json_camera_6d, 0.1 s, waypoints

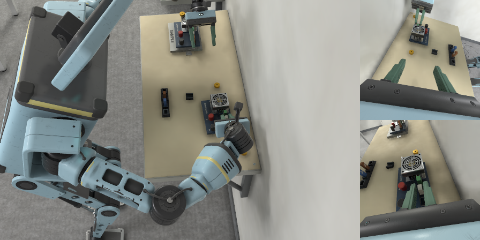R 166 -8 1495, -8 -33 94, 99 -12 4, 17. L 90 -291 1609, 12 99 1, -99 12 -5, 68. Base. Camera 1272, -3 -57 -82
{"right": {"position": [0.166, -0.008, 1.495], "rotation": [-0.097, -0.938, -0.334, 0.992, -0.117, 0.042], "gripper": 0.017}, "left": {"position": [0.090, -0.291, 1.609], "rotation": [0.051, 0.003, -0.999, -0.992, 0.116, -0.051], "gripper": 0.068}, "base": [0.000, 0.000, 0.000]}

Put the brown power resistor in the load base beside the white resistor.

{"right": {"position": [0.166, -0.009, 1.488], "rotation": [-0.090, -0.937, -0.338, 0.992, -0.113, 0.047], "gripper": 0.017}, "left": {"position": [0.091, -0.290, 1.609], "rotation": [0.048, 0.003, -0.999, -0.992, 0.119, -0.048], "gripper": 0.068}, "base": [0.000, 0.000, 0.000]}
